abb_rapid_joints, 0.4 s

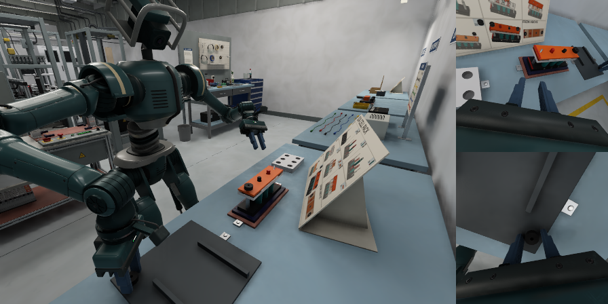R joints 55 80 -72 97 -98 74 -11, 393 -465 14, 0 0 -100, 47 -88 0, 35. L joints 22 48 -30 126 54 -57 -163, 460 126 123, 55 -59 -59, -61 -77 19, 28. Torso joints 424. Base. Camera 714 -645 428, -42 82 -38, 89 46 1
T_ROB_R: MoveAbsJ [55.0,80.2,-72.3,97.1,-98.0,74.0,-10.6], vmax, fine, tool0;
T_ROB_R: g_MoveTo 35.2;
T_ROB_L: MoveAbsJ [22.3,48.1,-30.3,126.2,54.4,-57.0,-163.1], vmax, fine, tool0;
T_ROB_L: g_MoveTo 27.8;
Set_torso [424.1];
Set_base [0.0,0.0,0.0];

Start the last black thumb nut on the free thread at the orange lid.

T_ROB_R: MoveAbsJ [54.8,80.2,-72.5,97.1,-98.1,73.6,-10.6], vmax, fine, tool0;
T_ROB_R: g_MoveTo 14.2;
Set_base [-0.1,0.2,0.0];
